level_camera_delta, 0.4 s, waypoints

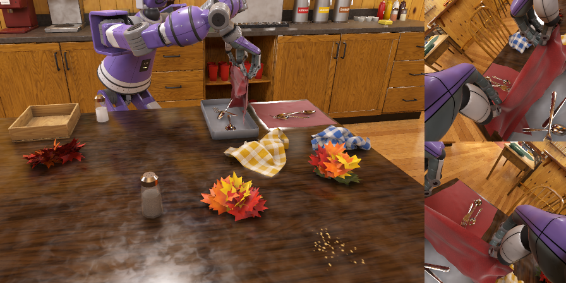R 120 296 1139, 0 100 0, 98 0 22, 0, tips 16 45 122, 20 57 126, 4 53 124, -12 50 122. L 90 296 1304, 0 100 0, -95 0 30, 0, tips 15 -45 122, 21 -57 125, 5 -55 124, -13 -54 122. Base. Camera 1258, 0 44 90, 100 0 0

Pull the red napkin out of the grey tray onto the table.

R507499504500500500501t502518492i500486494m501494497r500501500 L507499504t503484492i500512496m499504499r500500500 B500500500
